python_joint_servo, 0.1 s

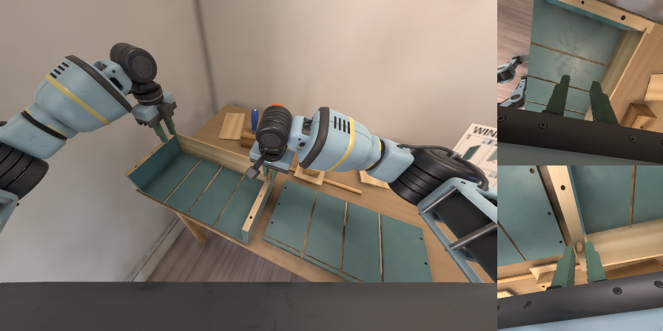R joints 99 21 -78 99 66 -99 98, 507 -69 138, 15 -7 -99, 42 91 0, 16. L joints 105 35 -66 76 76 -105 -73, 602 259 218, 1 0 -100, 94 -35 0, 30. Torso joints 422. Base. Head 0 50. Camera 183 0 565, 64 0 -77, 0 -100 0
right.servo_j([1.719, 0.364, -1.365, 1.724, 1.149, -1.733, 1.719])
right.gripper.move(0.016)
left.servo_j([1.826, 0.603, -1.155, 1.322, 1.335, -1.828, -1.275])
left.gripper.move(0.030)
torso.move(0.422)
base.move(0.000, 0.000, 0.000)
head.move(0.001, 0.873)

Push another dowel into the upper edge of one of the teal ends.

right.servo_j([1.721, 0.364, -1.363, 1.725, 1.151, -1.735, 1.719])
right.gripper.move(0.012)
